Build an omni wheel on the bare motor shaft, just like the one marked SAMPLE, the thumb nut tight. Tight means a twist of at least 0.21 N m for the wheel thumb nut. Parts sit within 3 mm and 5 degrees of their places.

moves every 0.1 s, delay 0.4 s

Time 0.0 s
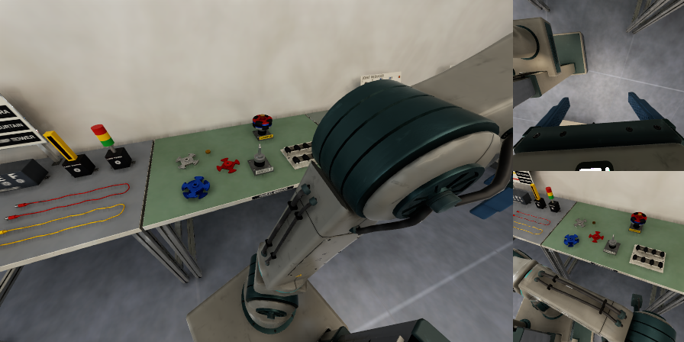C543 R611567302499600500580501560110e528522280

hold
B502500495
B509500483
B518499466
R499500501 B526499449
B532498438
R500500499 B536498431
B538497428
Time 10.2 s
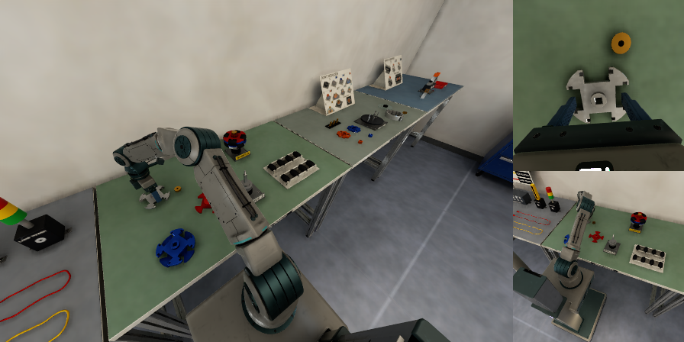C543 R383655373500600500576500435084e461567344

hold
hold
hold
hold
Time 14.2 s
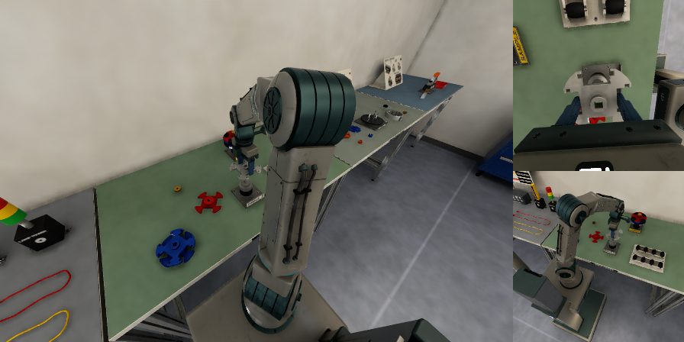C543 R489620380500600500560500420066e516525305

R500515500
R500515500
R500518500
R500522499
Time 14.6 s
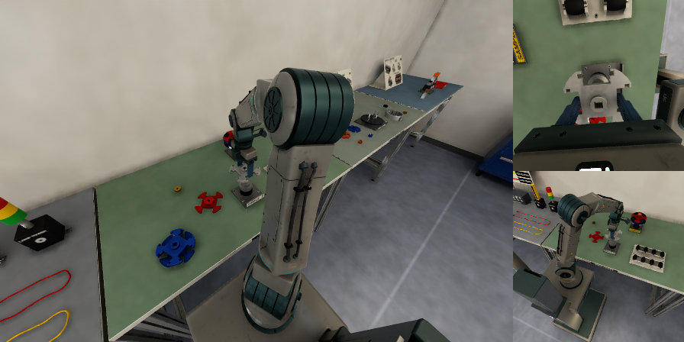C543 R488624380500600500560500420066e517525307

R500521499
R500518499e506505512
R500514499
R500511499
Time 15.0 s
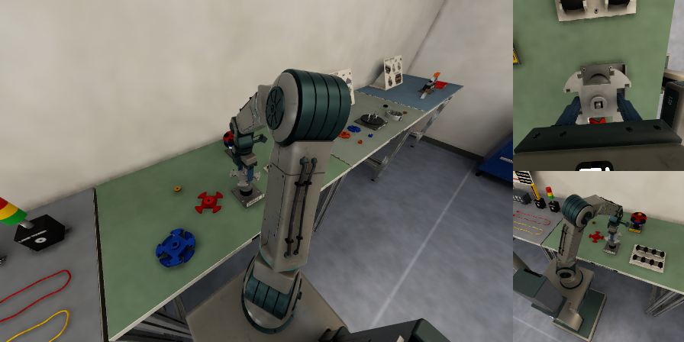C543 R488631380500600500560500420066e518527311

R500506499
hold
hold
R500501499500500500511
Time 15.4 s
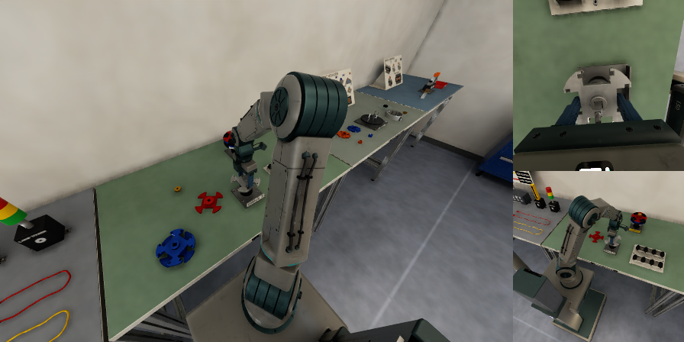C543 R488639380500600500560500420066e520529316

hold
hold
hold
hold
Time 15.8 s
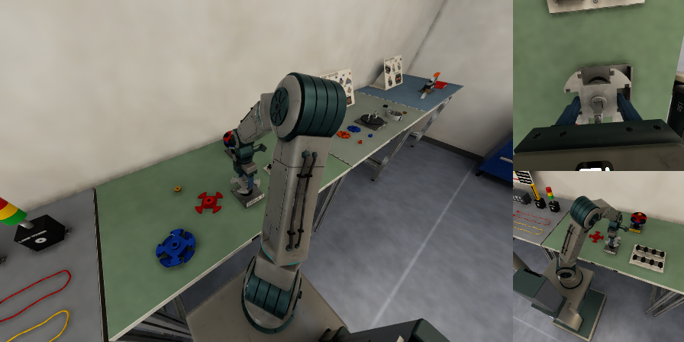C543 R488640380500600500560500420066e520529317

hold
R500493500
R502487502
R510484511
R520486522
R530494533
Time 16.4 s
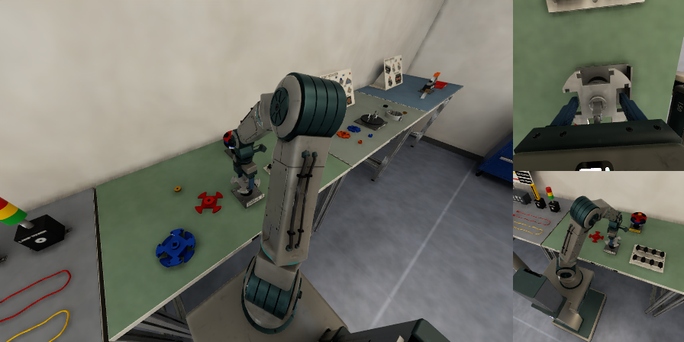C543 R488640380500600500560500420077e520529317

R535502538
R537507540e522519528
R537509540500500500477e523521528
R538510540e521522528
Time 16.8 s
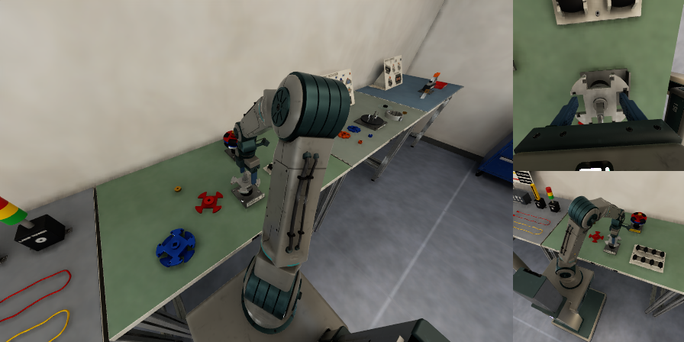C543 R492635384500600500560500420077e521529316

R536511539e518523527
R532513535e516523525
R528515530e513522522
R517515519e508516516
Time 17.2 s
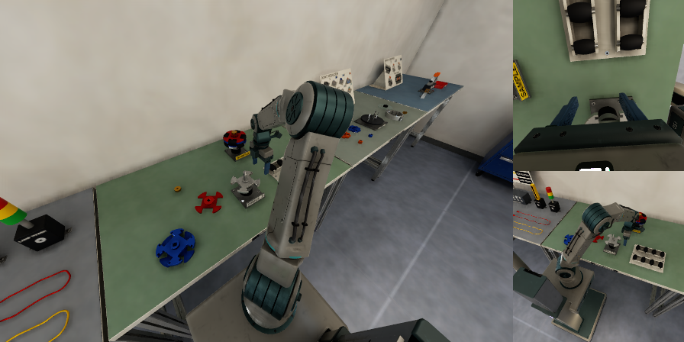C543 R507636400500600500560500420068e529536327

R508514509e504510509
R502509502e501504504
R500503500e500501501
hold
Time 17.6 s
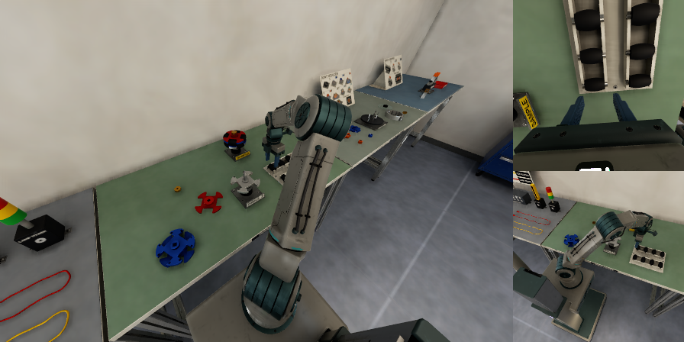C543 R520642415499600499560500420054e536546337

hold
hold
hold
R497504500
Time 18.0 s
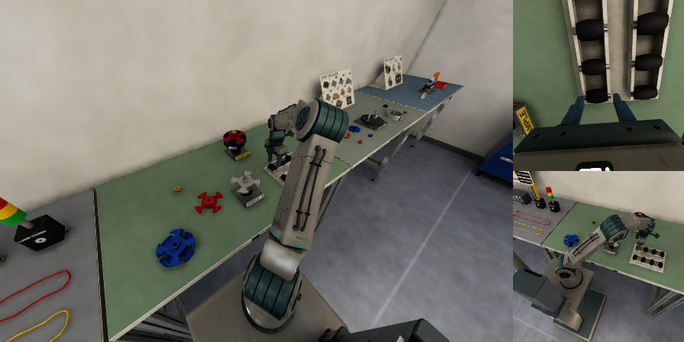C543 R523646417500600500560500420054e537549340

R495509500
R496512500
R499511500
R500507500
hold
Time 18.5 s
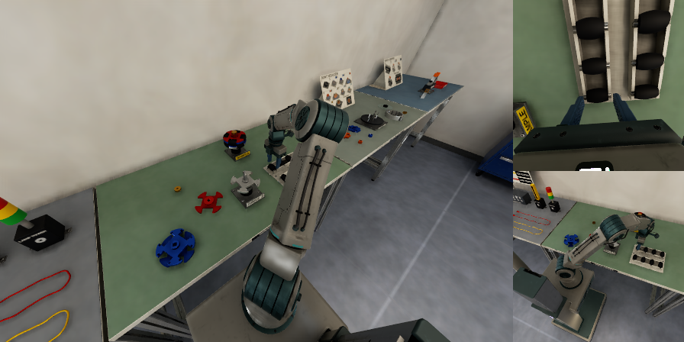C543 R522646418500600500560500420054e537549340

hold
R500499500500500500476
hold
R500500500
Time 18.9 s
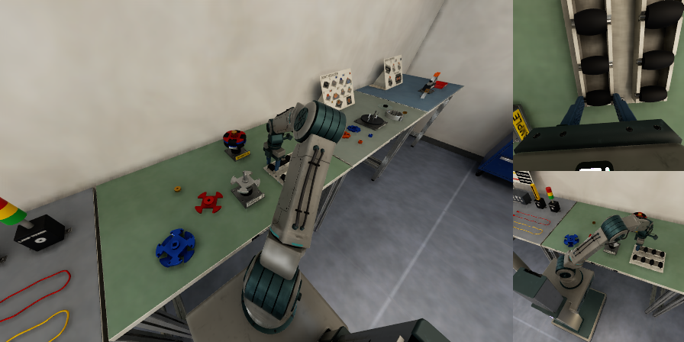C543 R521650418500600500560500420054e537550342

hold
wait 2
R500492500
R499482499
R496469496
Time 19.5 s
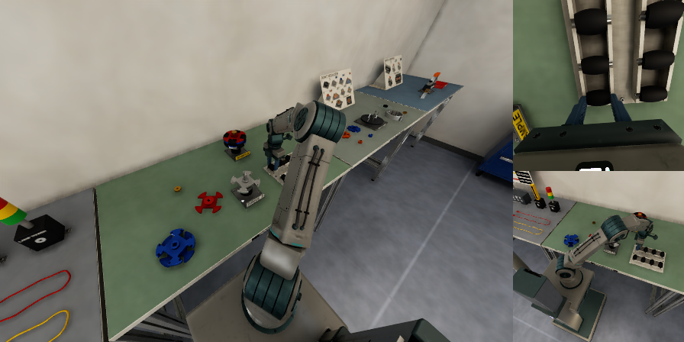C543 R521650418500600500560500420043e537550342

R491461490e494482482
R481460480e490476475
R471464470e485473470
R465468464e481473467
R464470462e480475465
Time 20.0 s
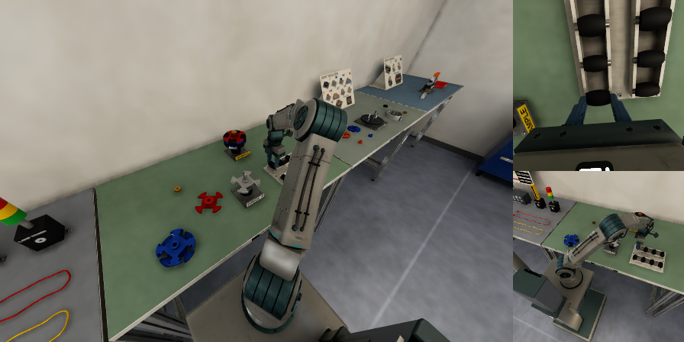C543 R521644417500600500560500420043e536547339

R464471462e479477465
R463472462e478479464
R462475461e478481464
R462481460
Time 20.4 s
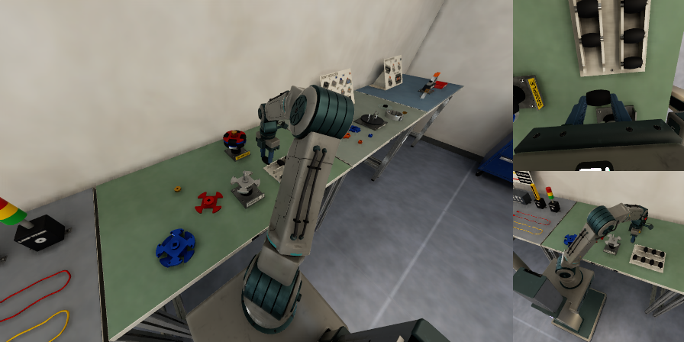C543 R510628406500600500560500420043e530536327

R461495460
R463510462
R472527471500499500500
R483537482
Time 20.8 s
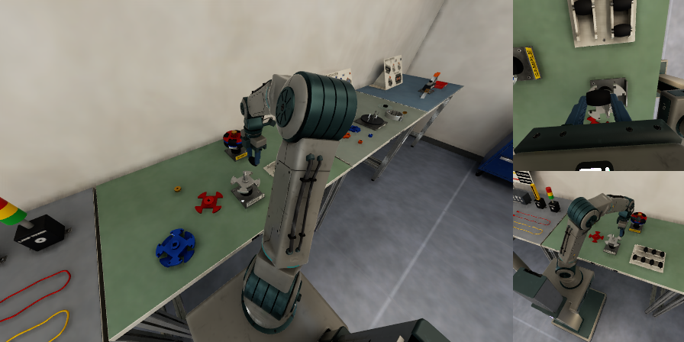C543 R495617390500600500560500420043e521527312

R491535492
R496524497
R499511499
hold
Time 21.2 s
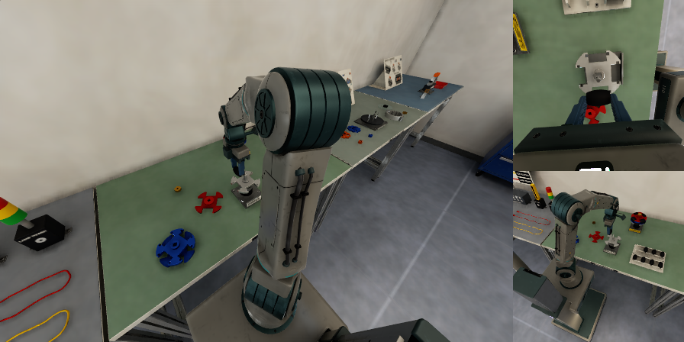C543 R481620375501600500560500420043e514524303

hold
hold
hold
R500503500
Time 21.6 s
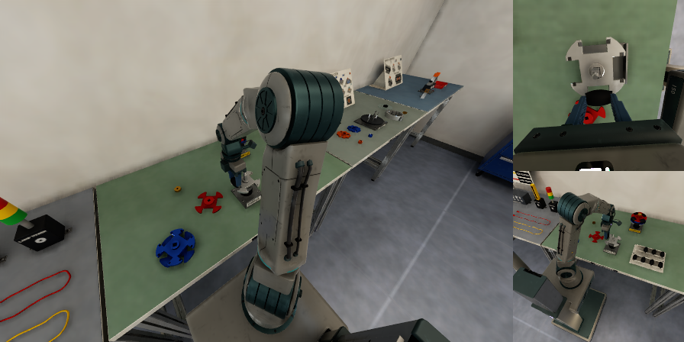C543 R478631372500600500560500420043e514525308

R500507499
R500510499e505503508
R500510500e505504509
R500510500
R500510500
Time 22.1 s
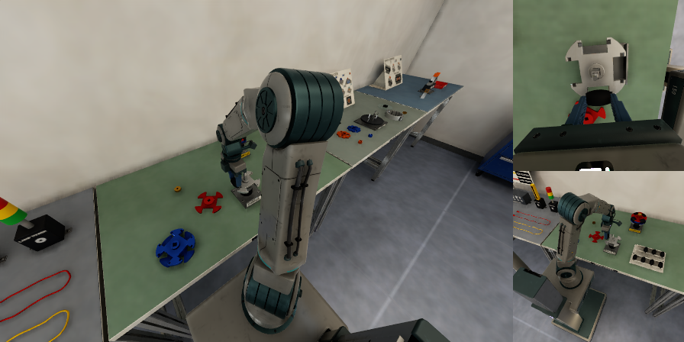C543 R478632372500600500561500420043e514525308

R500506499
hold
R500500500
hold
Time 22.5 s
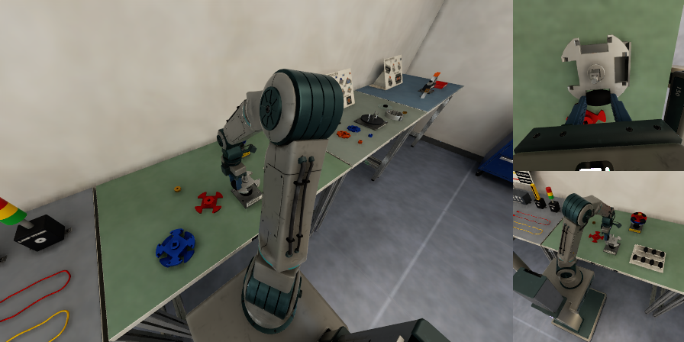C543 R478636372500600500560500420043e516526311

hold
hold
R500500500500500500511
hold
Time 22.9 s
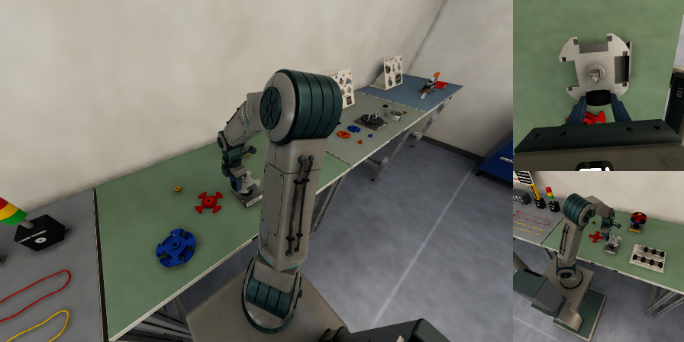C543 R478637372500600500561500420043e516527312

hold
hold
hold
hold
R500493500
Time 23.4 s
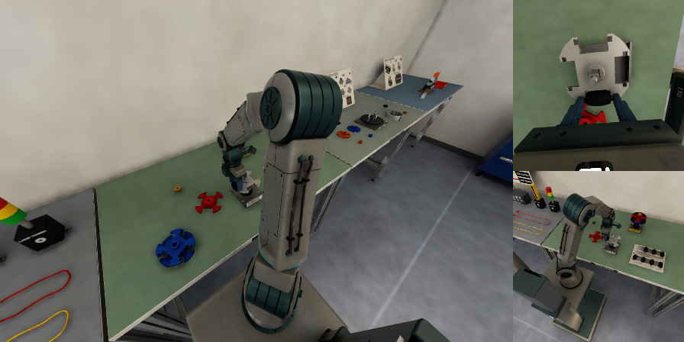C543 R478637372500600500560500420054e516527312

R501485501
R507474503
R515468506
R527466511
R536472516
R544488519
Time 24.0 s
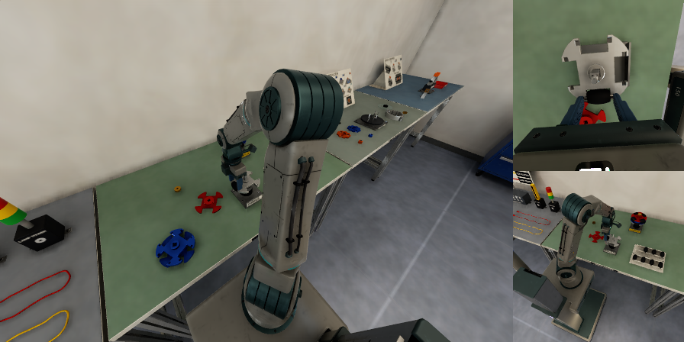C543 R478634372500600500560500420054e515526310

R547504521
R548516521e523508519
R547522520
R546524519
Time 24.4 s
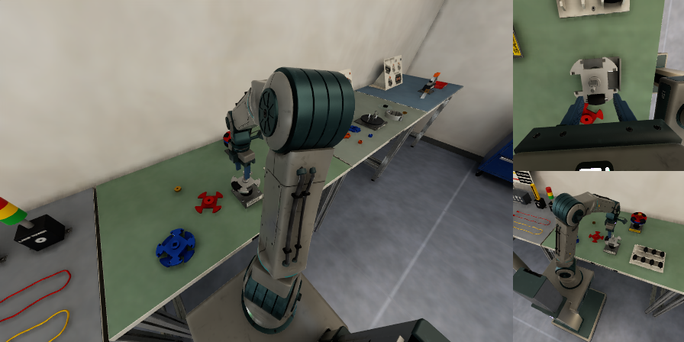C543 R488621377500600500560500420054e515524303

R545524519
R545523519500501499500
R545523520e526516521
R540524517e526517520
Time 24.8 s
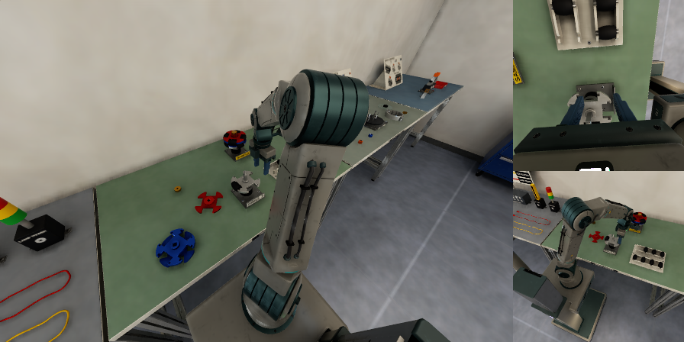C543 R508626385500600500561500420054e524527309

R534524514
R520520509
R509516504
R502509501
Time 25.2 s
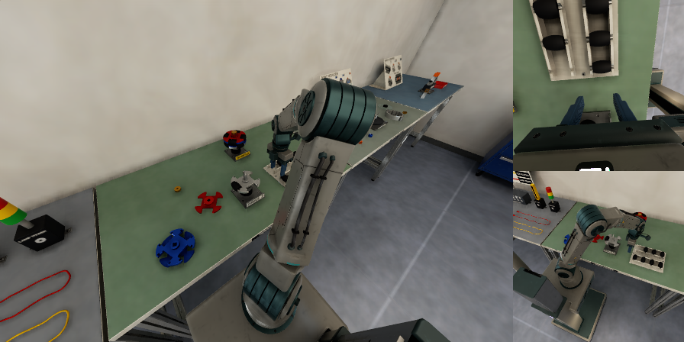C543 R526636393500600500560500420054e534533318

R500503500
hold
hold
hold
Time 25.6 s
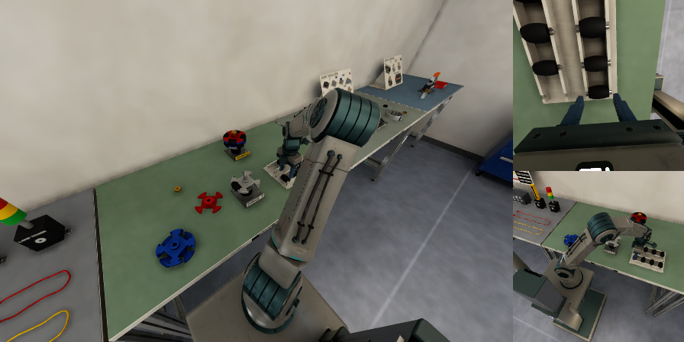C543 R536644397500600499560500420054e540538324

R500505500
R500510500
R500513500
R500512500
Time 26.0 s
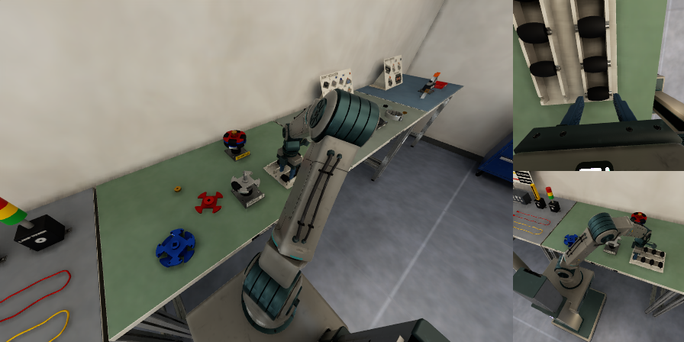C543 R536645397500600500560500420054e540538325

hold
R499502499
hold
R500500500500500500476
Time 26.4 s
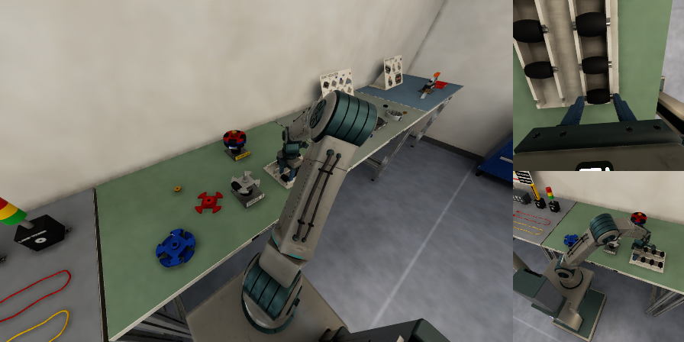C543 R536649397500600500560500420054e541539326

hold
hold
hold
hold
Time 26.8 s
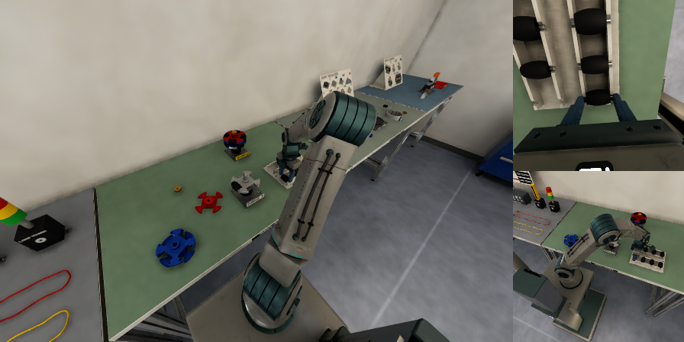C543 R536650397500600500560500420052e541540327

hold
R500494500
R500487500
R499476500
R495468498
R480468495e488487483
R465473491
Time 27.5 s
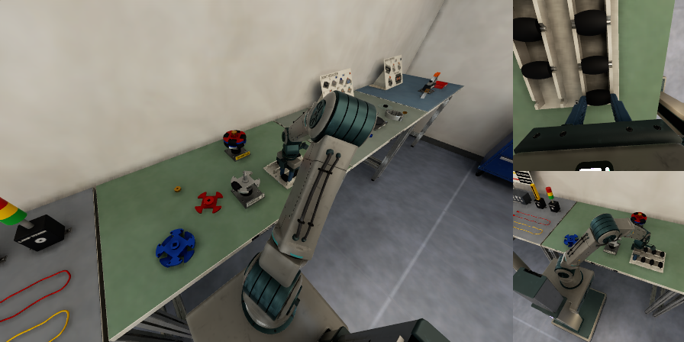C543 R536649397500600500560500420043e541540326

R456480489
R452484488
R452487487
R453487487
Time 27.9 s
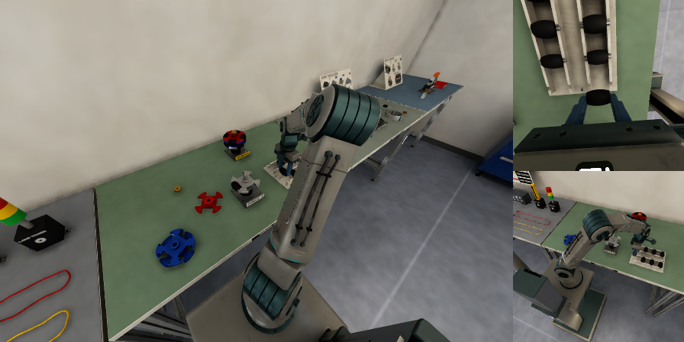C543 R531637396500600500560500420043e537535321

R457490488
R463495490500499501500e490497497
R477504494
R490509498
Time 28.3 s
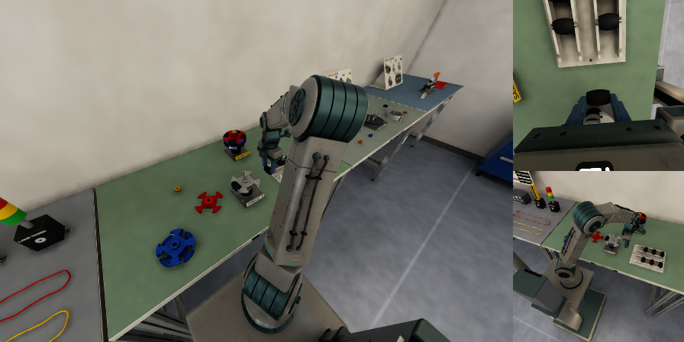C543 R511630391501600500560499420043e528530316

R497507500
R499503500
hold
hold
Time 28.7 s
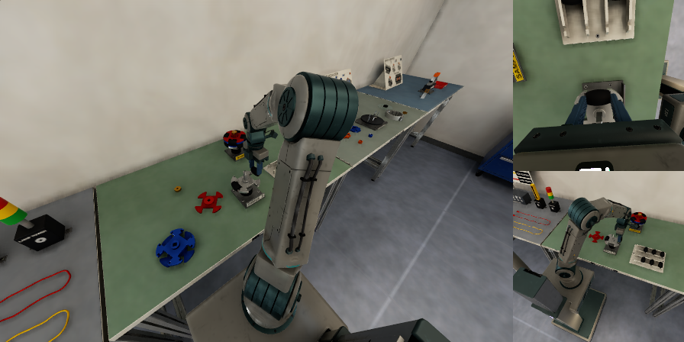C543 R499630387500600500560500420043e523528314

hold
R500503500
R499506500
R499509500
R499510499
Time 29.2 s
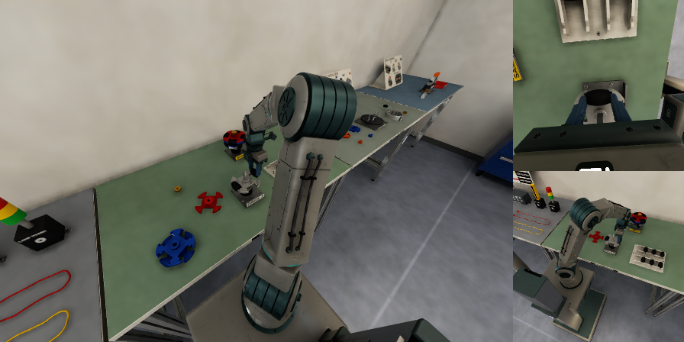C543 R498631387500600500561500420043e523529315

R500511500
R500510500
R500506500
hold
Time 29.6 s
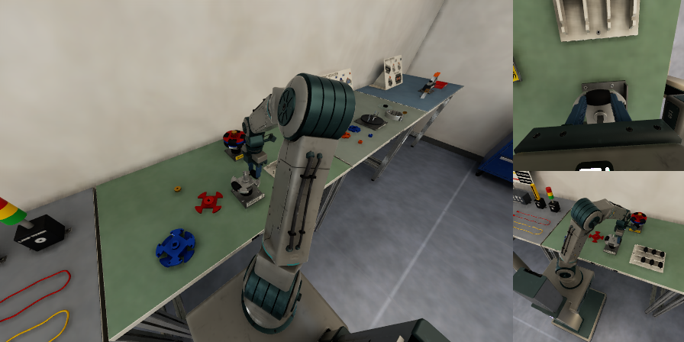C543 R498634387500600500561500420043e523529316

hold
hold
R500501500500500500511
hold
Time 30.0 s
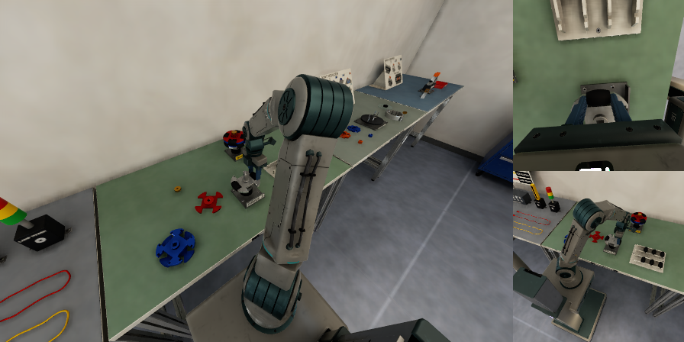C543 R498637387500600500561500420043e523530318

hold
hold
hold
hold
R500492500
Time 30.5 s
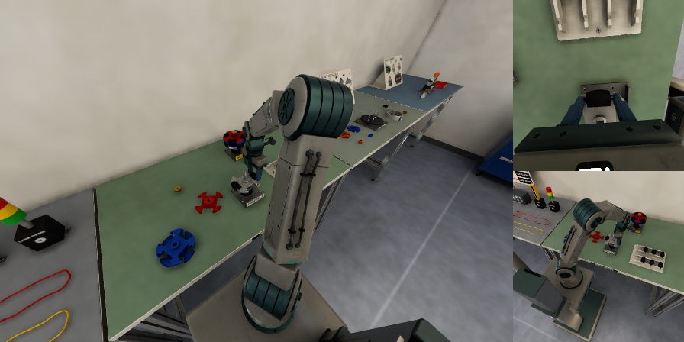C543 R498637387500600500561500420054e523530318

R502486502
R511485512
R522490524
R531499534e519514522
R536507539e523520528
R538512541e522523531
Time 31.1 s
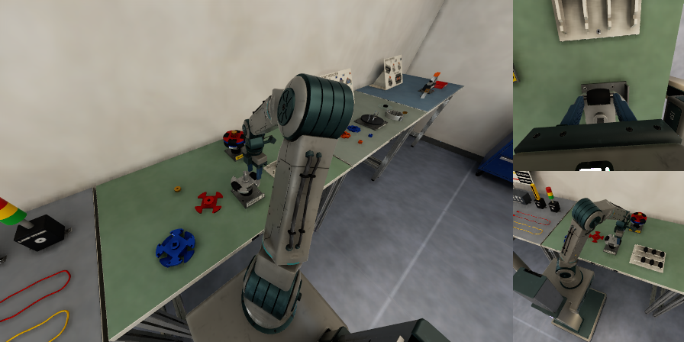C543 R498634388500600500561500420054e523530317

R538513541e519525531
R537512541e518526530
R537513540500501499500e517529529
R534514537
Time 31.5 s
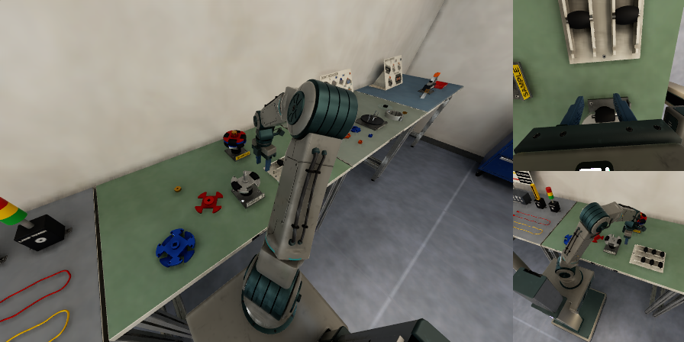C543 R509633400500600500561500420054e530535325

R529515532
R518515520
R508515509501500500500
R502509502
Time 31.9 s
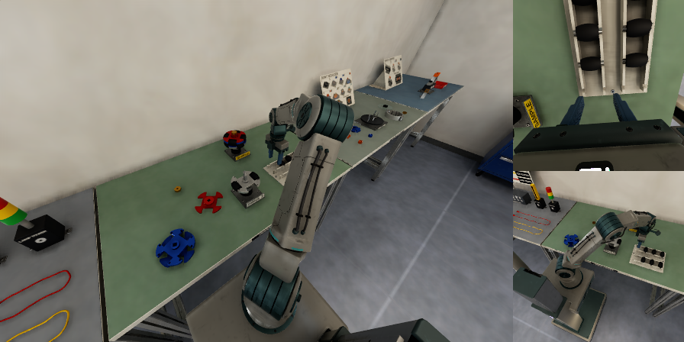C543 R525638417500600499560500420054e537546337

hold
hold
hold
hold
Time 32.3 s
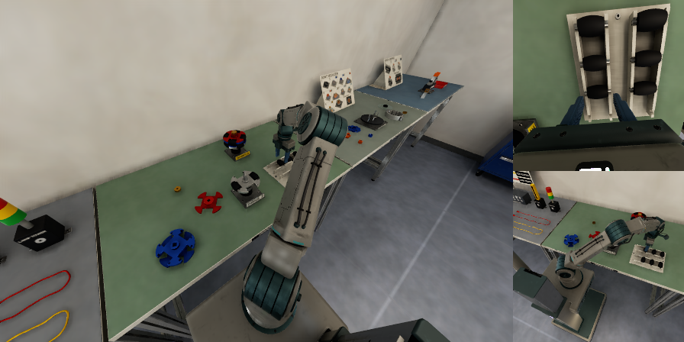C543 R533645426500600499560499420054e541555345

R500505501
R500510501
R500513501
R500512500
R500507500
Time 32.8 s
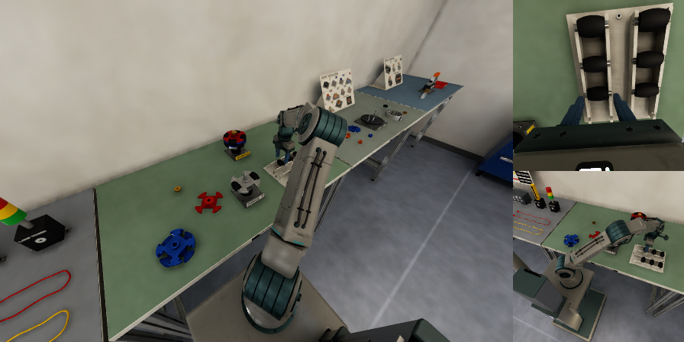C543 R534645427500600500560500420054e541555345

hold
R500500500500500500476
hold
hold
